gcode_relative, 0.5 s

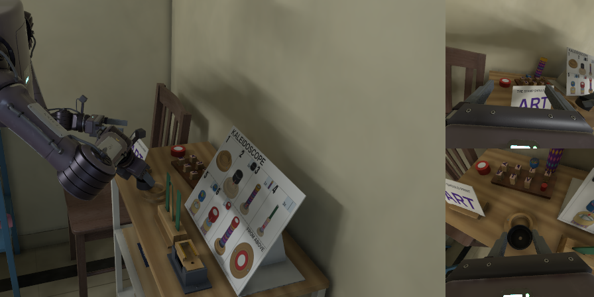R 429 67 79, 47 39 -79, 63 -77 0, 52. L 378 366 129, 98 -19 -7, -17 -97 17, 110. Base. Camera 321 -1209 818, 24 87 -44, 97 -24 6

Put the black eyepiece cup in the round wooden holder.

T1 G91 G1 X14.9 Y11.2 Z-4.6 A0.0 B0.0 C0.0 S47.0
